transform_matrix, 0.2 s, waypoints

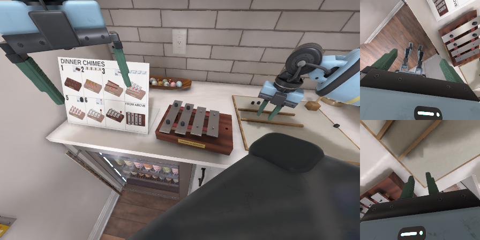R 298 -514 117, 1 0 -100, -91 -42 -1, 30. L 432 -6 319, 0 0 -100, 0 -100 0, 110. Base. Camera 166 -41 440, 61 -36 -71, -51 -86 0
right matrix: 0.416 -0.909 0.009 0.298 -0.909 -0.416 0.001 -0.514 0.003 -0.009 -1.000 0.117; gripper: 0.030
left matrix: 1.000 0.002 0.001 0.432 0.002 -1.000 -0.002 -0.006 0.001 0.002 -1.000 0.319; gripper: 0.110
base: 0.000 0.000 0.000

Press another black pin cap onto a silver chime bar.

right matrix: 0.287 -0.958 0.008 0.245 -0.958 -0.287 0.001 -0.623 0.002 -0.008 -1.000 0.109
left matrix: 1.000 0.002 0.001 0.432 0.002 -1.000 -0.001 -0.005 0.001 0.001 -1.000 0.318
base: -0.001 0.000 0.000
